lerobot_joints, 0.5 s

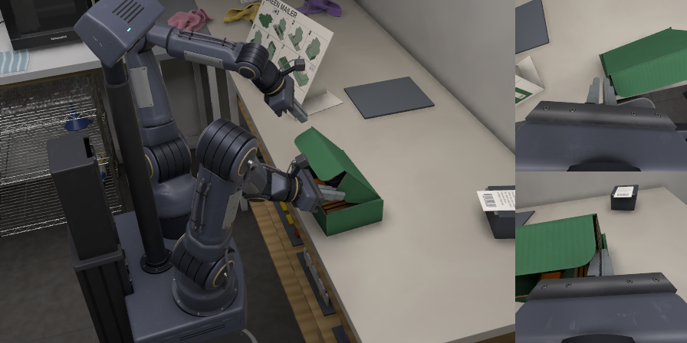R joints -32 13 5 143 -122 54 138, 428 -107 116, 91 -2 -42, -5 -100 -4, 2. L joints -71 0 -37 110 -39 56 21, 426 121 213, 55 -3 -83, -37 -91 -21, 6. Torso joints 454. Base. Camera -80 -1201 1109, 22 77 -60, 95 -32 -7
{"right_j1.pos": -32.2, "right_j2.pos": 13.1, "right_j3.pos": 4.8, "right_j4.pos": 142.7, "right_j5.pos": -121.6, "right_j6.pos": 53.5, "right_j7.pos": 138.2, "right_grip.pos": 2, "left_j1.pos": -70.7, "left_j2.pos": -0.1, "left_j3.pos": -36.5, "left_j4.pos": 110.1, "left_j5.pos": -39.4, "left_j6.pos": 55.7, "left_j7.pos": 21.3, "left_grip.pos": 6, "t1.pos": 454.3, "forward.pos": 0.0, "left.pos": 0.0, "turn_left.pos": 0.0}

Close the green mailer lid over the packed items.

{"right_j1.pos": -32.2, "right_j2.pos": 13.3, "right_j3.pos": 4.8, "right_j4.pos": 142.8, "right_j5.pos": -122.2, "right_j6.pos": 54.0, "right_j7.pos": 138.9, "right_grip.pos": 0, "left_j1.pos": -57.8, "left_j2.pos": 26.2, "left_j3.pos": -34.1, "left_j4.pos": 83.5, "left_j5.pos": -12.0, "left_j6.pos": 66.5, "left_j7.pos": -25.7, "left_grip.pos": 0, "t1.pos": 454.6, "forward.pos": -0.1, "left.pos": 0.1, "turn_left.pos": 0.0}
